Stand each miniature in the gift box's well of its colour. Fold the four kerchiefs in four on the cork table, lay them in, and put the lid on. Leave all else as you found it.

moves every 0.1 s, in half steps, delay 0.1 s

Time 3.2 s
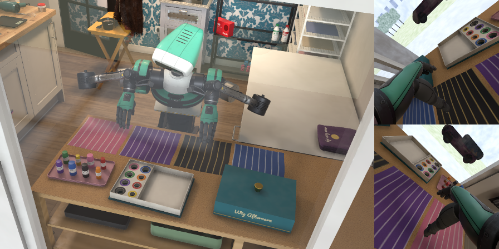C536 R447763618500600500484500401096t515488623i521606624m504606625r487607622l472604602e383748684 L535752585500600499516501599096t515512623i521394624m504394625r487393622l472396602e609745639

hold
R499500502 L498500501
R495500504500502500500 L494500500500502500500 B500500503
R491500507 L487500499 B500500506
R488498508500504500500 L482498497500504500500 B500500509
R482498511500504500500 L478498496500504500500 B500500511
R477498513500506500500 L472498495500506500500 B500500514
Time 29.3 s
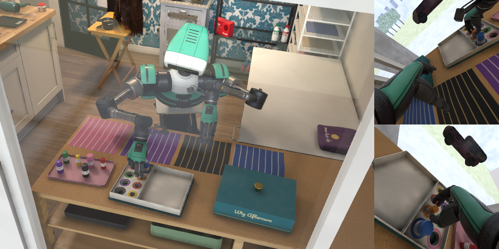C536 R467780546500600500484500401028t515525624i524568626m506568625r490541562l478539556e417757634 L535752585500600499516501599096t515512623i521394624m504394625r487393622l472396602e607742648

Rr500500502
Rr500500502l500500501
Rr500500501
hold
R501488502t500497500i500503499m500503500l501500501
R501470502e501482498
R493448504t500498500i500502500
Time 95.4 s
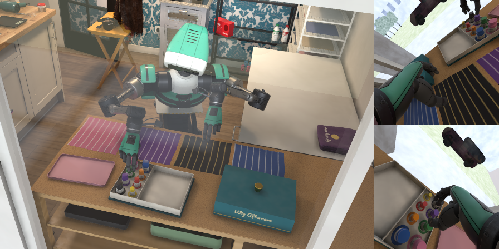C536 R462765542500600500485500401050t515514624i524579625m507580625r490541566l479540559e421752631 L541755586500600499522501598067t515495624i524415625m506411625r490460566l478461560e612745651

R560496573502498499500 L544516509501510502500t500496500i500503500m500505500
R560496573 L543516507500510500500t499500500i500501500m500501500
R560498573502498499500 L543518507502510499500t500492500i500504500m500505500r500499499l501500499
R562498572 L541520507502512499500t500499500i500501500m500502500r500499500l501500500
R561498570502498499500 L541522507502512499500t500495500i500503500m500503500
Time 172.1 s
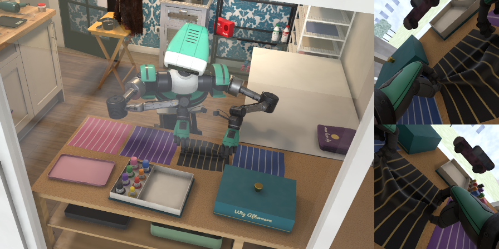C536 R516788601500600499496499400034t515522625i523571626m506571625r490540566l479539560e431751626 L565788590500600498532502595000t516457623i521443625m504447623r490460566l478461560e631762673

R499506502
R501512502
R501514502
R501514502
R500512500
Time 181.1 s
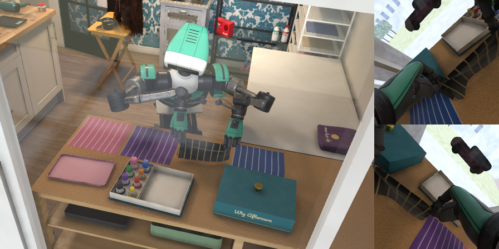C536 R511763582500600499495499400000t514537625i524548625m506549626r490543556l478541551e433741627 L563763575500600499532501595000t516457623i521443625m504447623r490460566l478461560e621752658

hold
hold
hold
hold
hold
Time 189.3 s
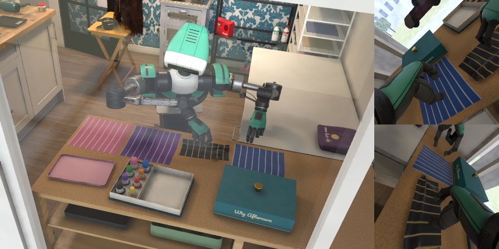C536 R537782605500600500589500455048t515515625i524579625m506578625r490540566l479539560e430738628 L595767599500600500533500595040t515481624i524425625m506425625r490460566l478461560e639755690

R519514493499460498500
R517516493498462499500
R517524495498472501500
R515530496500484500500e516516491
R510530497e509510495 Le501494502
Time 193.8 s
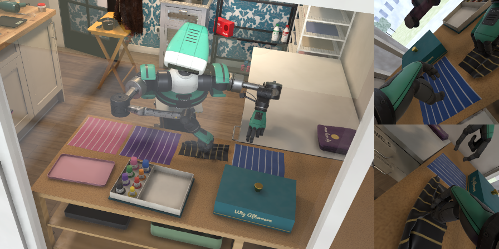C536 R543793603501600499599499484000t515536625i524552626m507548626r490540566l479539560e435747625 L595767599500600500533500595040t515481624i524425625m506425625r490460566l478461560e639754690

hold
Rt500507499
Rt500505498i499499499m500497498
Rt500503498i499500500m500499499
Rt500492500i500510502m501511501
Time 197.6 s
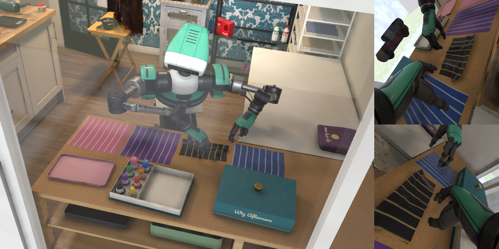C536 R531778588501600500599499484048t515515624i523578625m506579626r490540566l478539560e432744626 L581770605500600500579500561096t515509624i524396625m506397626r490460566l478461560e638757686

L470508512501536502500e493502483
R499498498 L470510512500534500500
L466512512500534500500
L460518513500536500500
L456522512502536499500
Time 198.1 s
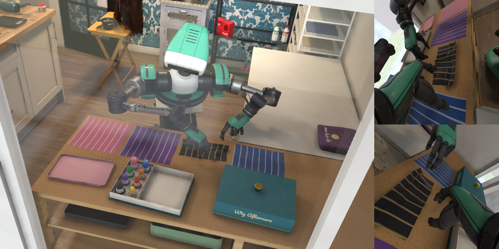C536 R530778587500600500599500484048t515515624i523578625m506579626r490540566l478539560e432744626 L573773608500600500594500534096t515509624i524396625m506397626r490460566l478461560e636758681

L456526512501536498500
L454528513499536498500
L454528513500536500500
L455528510500534500500
L459528509501534498500
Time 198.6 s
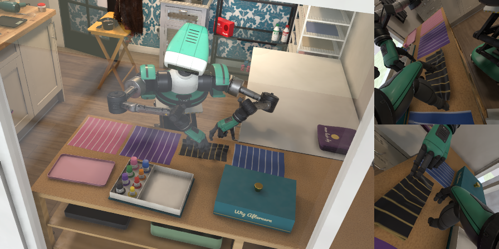C536 R530778587500600500599500484048t515515624i523578625m506579626r490540566l478539560e432744626 L562779611501600500600499504096t515509624i524396625m506397626r490460566l478461560e631762673

L463530508499530498500
L469532509500522500500
L477536506500512500500
L485536504
L492530502
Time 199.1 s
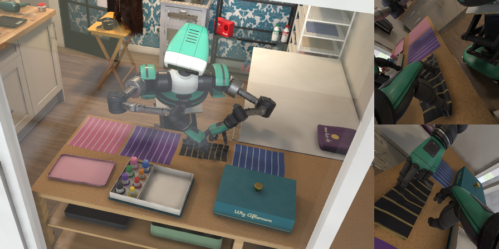C536 R530778587500600500599500484048t515515624i523578625m506579626r490540566l478539560e432744626 L554788613503600500599497484096t515509624i524396625m506397626r490460566l478461560e626766667

L496520501
L498510501
hold
hold
hold
L500502500e502494501
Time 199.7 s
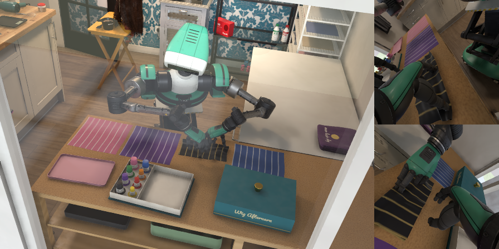C536 R530778587500600500599500484048t515515624i523578625m506579626r490540566l478539560e432744626 L553791613503600500599497484096t515509624i524396625m506397626r490460566l478461560e626768667

L500506500
hold
hold
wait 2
L502500501t500493501i500505501m500505500
L504500501
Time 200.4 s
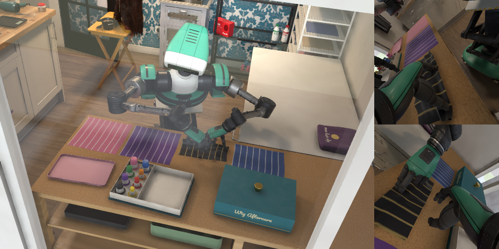C536 R530778587500600500599500484048t515515624i523578625m506579626r490540566l478539560e432744626 L553792613503600500599497484096t515509624i524396625m506397625r490460566l478461560e627768667

L506500500i500505500
L506500498t500497499i500503499m500505500
L506500498i500503499m500505500
L506500500t500499500i499500500m500502500
L506500500t500493501i500504501m500505500r500500498l501500499
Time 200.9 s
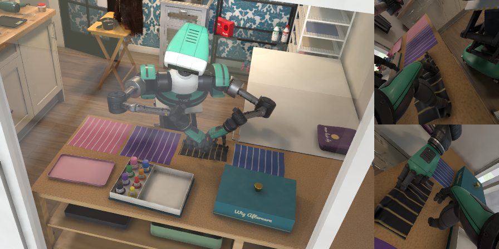C536 R530778587500600500599500484048t515515624i523578625m506579626r490540566l478539560e432744626 L555792613503600500599497484082t516501624i524404625m506404625r490460566l478461560e627768668

L506500500t500491501i500506501m500506500r500500497l501500497
L506500500i500505500m500505500r500500497
L506500500t500497500r500500497l500500497
L506500498i500501500m500502500r500500497
L506500498t499501500r500499498l500499498
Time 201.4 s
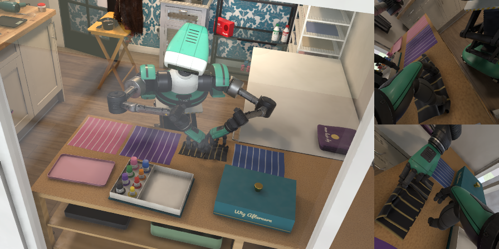C536 R530778587500600500599500484048t515515624i523578625m506579626r490540566l478539560e432744626 L556792613503600500599497484068t516493625i523410626m506408625r490460563l479460556e628768669

L506500500
L508500500t500502499m500501500r500499501l500500501
L508498500r500500502
L506498498l500501502
L504500499r500500502
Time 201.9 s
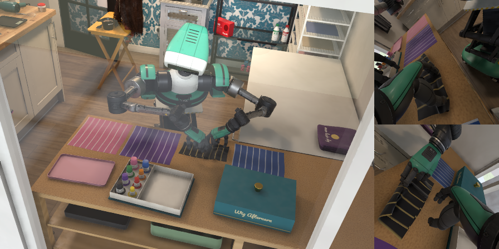C536 R530778587500600500599500484048t515515624i523578625m506579626r490540566l478539560e432744626 L558792613503600500599497484069t515494624i523410626m506409625r490459562l479460556e628768669

Lm500501500l501500501
Ll501500501
Lr500500501
Ll500500501
L498498501t500501501m500499501
L496500501t500507501i500495500m500494500r500500501l500500501
L492500502t500513500i500493500m500489500r500500502
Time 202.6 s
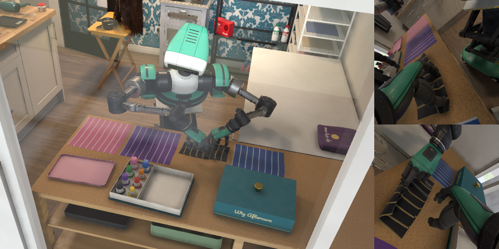C536 R530778587500600500599500484048t515515624i523578625m506579626r490540566l478539560e432744626 L558792612503600500599497484070t515495624i523410626m506410625r490459564l479460558e628767669

L492500502t500513499i500491500m500488500l500500501
L492500502i500494500m500490500
L492500502i500495499m500493499
L492500502
L492500502
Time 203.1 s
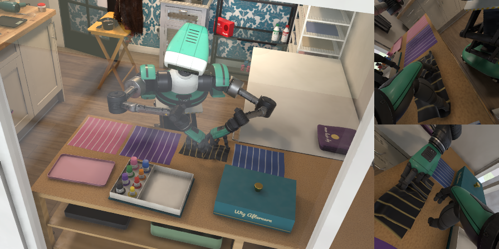C536 R530778587500600500599500484048t515515624i523578625m506579626r490540566l478539560e432744626 L557792613503600500599497484096t515510624i524399626m506396625r490459566l479460559e628768669

L492500502m500501500
L492500502i500496499m500502501
L492500502i500495498m500502501
L492500502i501494498
L490500501i500497499
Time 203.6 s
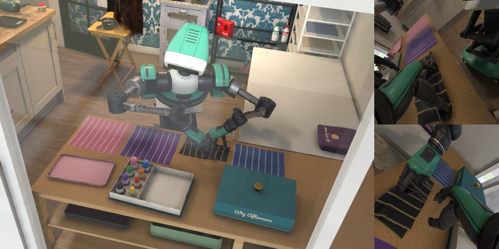C536 R530778587500600500599500484048t515515624i523578625m506579626r490540566l478539560e432744626 L555792613503600500599497484096t515510624i523399626m506396625r490459566l479460559e627768668

L492500500i500498499
L492500502
L492500502m500499500
hold
hold
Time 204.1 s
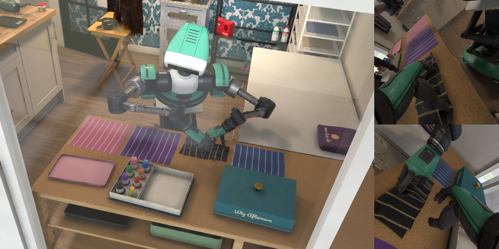C536 R530778587500600500599500484048t515515624i523578625m506579626r490540566l478539560e432744626 L553792613503600500599497484096t515510624i523401626m506397626r490459566l479460559e626768667

hold
L500486500t500496501i501497499m500502500
L502468499t500490501i501503499m500508500
L510448497t500487500i500507499m500511500
L520440497500498500500t500490500i500507499m500511500
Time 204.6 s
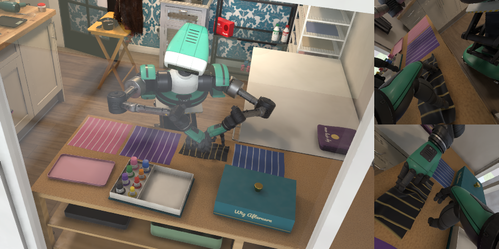C536 R530778587500600500599500484048t515515624i523578625m506579626r490540566l478539560e432744626 L553789613503600500599497484084t515503625i524404627m506402626r490459566l479460559e626767667

L529446494500488500500t500491499i500508499m500511500
L539456491501476502500t500495500i500504500m500505500e520476521
L551464488501470502500t500496500i500504500m500504500
L558466486501468502500t500495500i500502500m500502499
L560466485500466500500t500485499i500507500m500507499r500500498l500500498
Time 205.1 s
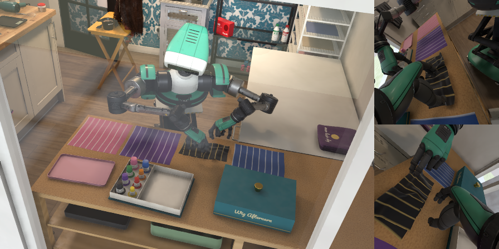C536 R530778587500600500599500484048t515515624i523578625m506579626r490540566l478539560e432744626 L562777611502600500600498500063t515491624i524413626m506414626r490459566l479460559e629762669

L560466485500466500500t499500500i501500500m500501500r500501500l500501500
L562466485498466501500t500504500i500501500
L562468485499466502500
L560472485500466500500t500503500
L556480486500466500500
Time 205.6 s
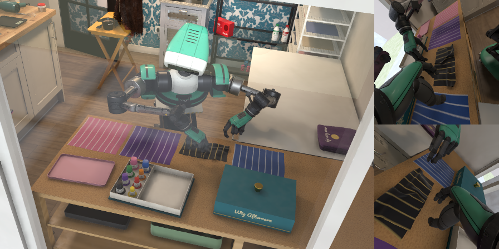C536 R530778587500600500599500484048t515515624i523578625m506579626r490540566l478539560e432744626 L578769607500600500596500529059t515490624i524416625m506416625r490460566l478461559e634759677

L551486488500464500500
L547490489500464500500
L545492490499464498500
L543494490499464498500e509486526
L543494490500464500500e510486528
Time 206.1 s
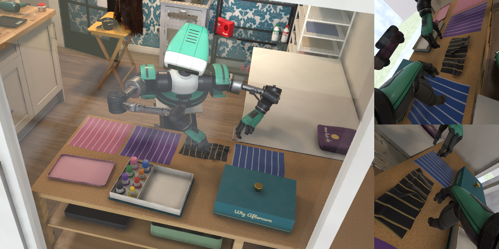C536 R530778587500600500599500484048t515515624i523578625m506579626r490540566l478539560e432744626 L590766604500600500582500557059t515490624i524416625m506416625r490460566l478461559e637756684

L543494490500466500500
L543496490500466500500
L542496488499464498500
L539496489499466498500
L533494493499472498500
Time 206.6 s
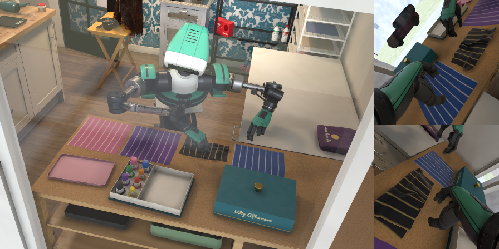C536 R530778587500600500599500484048t515515624i523578625m506579626r490540566l478539560e432744626 L601765601500600500561500580059t515490624i524416625m506416625r490460566l478461559e639754690

L526496495500480500500
L517498495500486500500
L510500497500492500500
hold
hold
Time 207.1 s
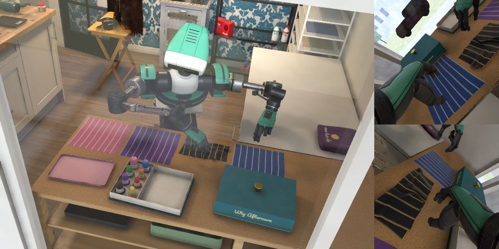C536 R530778587500600500599500484048t515515624i523578625m506579626r490540566l478539560e432744626 L606764600500600501549500587059t515490624i524416625m506416625r490460566l478461559e640754692

hold
R501504512499500498500
R502512522500500494500
R502520537500500492500
R502524545499500488500
R501526549498500486500
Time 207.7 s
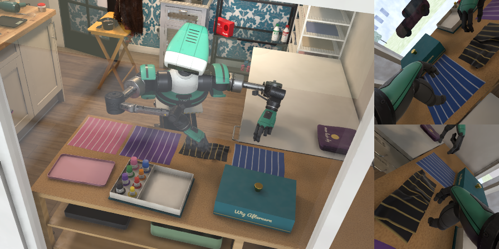C536 R531781592504600499599496484048t515515624i523578625m506579626r490540566l478539560e429745627 L606764600500600500549500587059t515490624i524416625m506416625r490460566l478461559e640754692

R500530546498500486500
R501534535
R500536523
R499530511
R498524507e493502504
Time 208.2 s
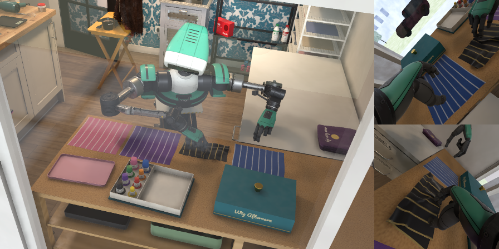C536 R531789600512599498598488484048t515515624i523578625m506579626r490540566l478539560e422750631 L606764600500600500549500587059t515490624i524416625m506416625r490460566l478461559e640754692

R499516502
R500510500
R500508500
hold
R496502501
R492502502
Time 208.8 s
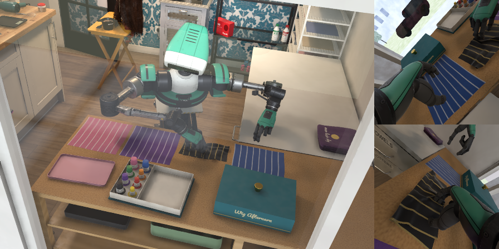C536 R531792600512599498598488484048t515515624i523578625m506579626r490540566l478539560e422751631 L606764600500600500549500587059t515490624i524416625m506416625r490460566l478461559e640753692

R490502501
R488500501
R488500503
R488500503t500497501
R488500503
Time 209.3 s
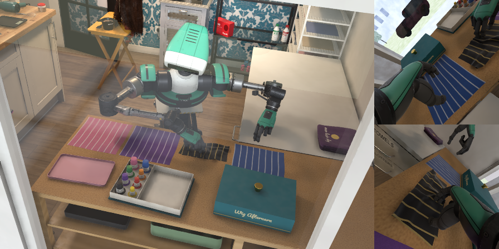C536 R529792601512599498598488484046t515517624i523578625m506579626r490540566l478539560e420751632 L606764600500600500549500587059t515490624i524416625m506416625r490460566l478461559e640753692

R488502501
R488502501t500497500
R488502501t500496500
R488502501
R488502503t500496500
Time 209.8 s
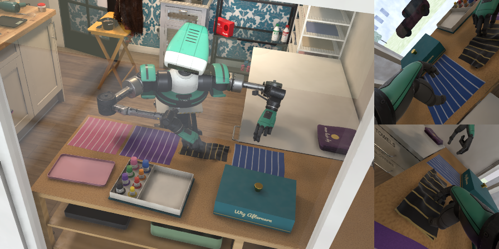C536 R526792601512599498598488484047t515517625i523578625m506579626r490540566l478539560e417752634 L606764600500600500549500587059t515490624i524416625m506416625r490460566l478461559e640753692

R492502502
R494500502t500496500
R498488501
R500472500
R517452502t500499500
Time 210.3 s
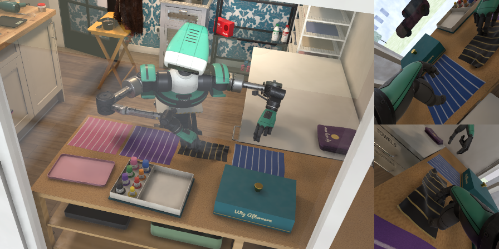C536 R524791602511599498598488484050t515514624i523578625m506579626r490540566l478539560e416752635 L606764600500600500549500587059t515490624i524416625m506416625r490460566l478461559e640754692

R530446504t500502500
R526462505
Rt500502500
R500498500
L498498501
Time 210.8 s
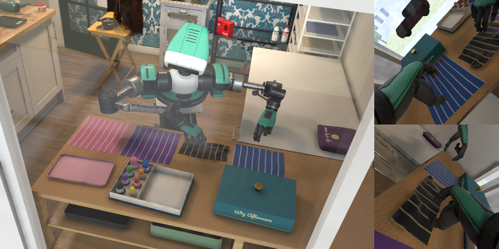C536 R529782602512599498598488484049t515514625i523578625m506579626r490540566l478539560e420748632 L606764600500600500549500587059t515490624i524416625m506416625r490460566l478461559e640753692

hold
R510500499t500499500i500502500m500502500e507492496
R524500497501500502500
R543500496500500506500
R561502496501500510500
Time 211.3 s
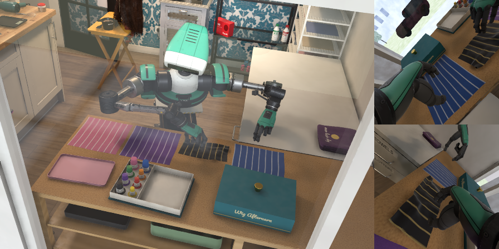C536 R531782602511599498598489484051t515514625i523580625m506580626r490540566l478539560e422747631 L606764600500600500549500587059t515490624i524416625m506416625r490460566l478461559e640753692

R571504495501500510500
R575504494501500510500e583484469
R573502494501500510500e584480475
R575500494501500510500e586480480
R575502494501500510500
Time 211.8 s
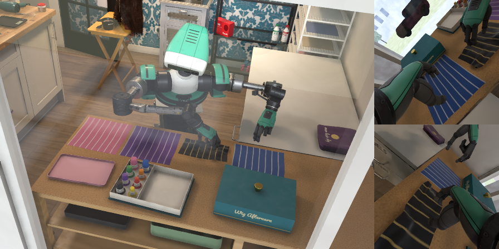C536 R547784600502600500599498484051t515514624i523580625m506581626r490540566l478539560e440744623 L606764600500600501549500587059t515490624i524416625m506416625r490460566l478461559e640754692

R573508494501500512500
R565518494501500510500
R548528495
R530534496
R516530498
